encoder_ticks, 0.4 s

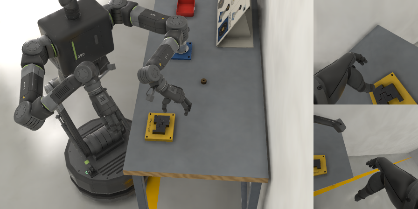R joints 83 35 -51 107 -124 106 -126, 512 -157 244, 0 0 -100, 100 0 0, 96, tips 15 -12 123, 21 106 124, 4 106 125, -13 107 122, -28 104 102. L joints 96 21 -91 86 59 -102 104, 565 116 135, -3 0 -100, -73 -69 2, 74, tips 15 -2 124, 24 -91 126, 6 -92 126, -10 -40 66, -21 -40 59. Torso joints 280. Base. Camera 1550 -632 1552, -56 37 -74, 61 79 -7
2987,2449,1468,3270,632,3251,613,96,15,-12,123,21,106,124,4,106,125,-13,107,122,-28,104,102,3145,2286,1016,3029,2716,884,3234,74,15,-2,124,24,-91,126,6,-92,126,-10,-40,66,-21,-40,59,280,0,0,2048

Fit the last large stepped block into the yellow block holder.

done
